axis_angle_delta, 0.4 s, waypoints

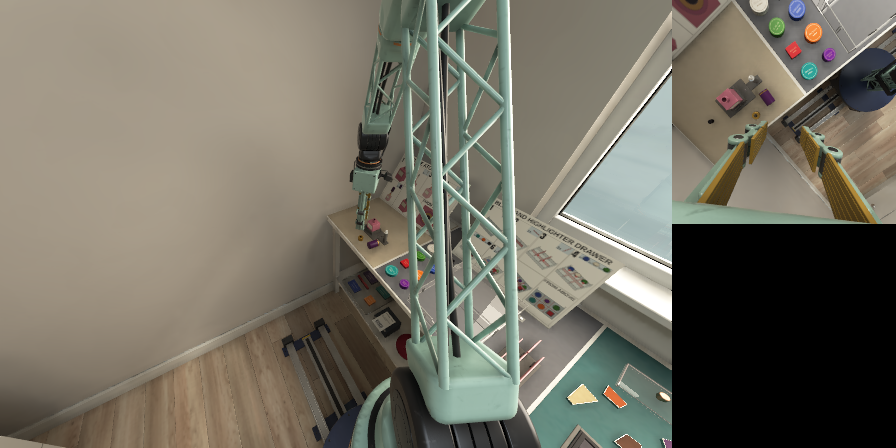R 647 -297 211, 0 2 -100, -68 73 2, 66. Camera 54 168 823, 66 -38 -65, -50 -87 0

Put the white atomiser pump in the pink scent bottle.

position: -0.1 -10.3 -3.0; rotation: -0.08 0.00 1.00 16.2; gripper: 3.4
